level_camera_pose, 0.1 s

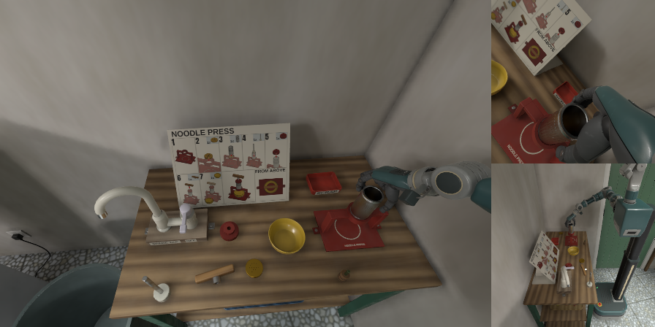R 363 543 352, -1 100 -1, -42 1 91, 66, tips 15 6 124, 24 87 125, 7 87 126, -9 40 66, -21 39 60. Base. Camera 1543, 0 75 66, 100 0 0
R591636338499600499458501591066t500500500i500500500m500500500r500500500l500500500 B500500500

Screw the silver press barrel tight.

R590636338499600499435500576066t499500500m500501500l501500500
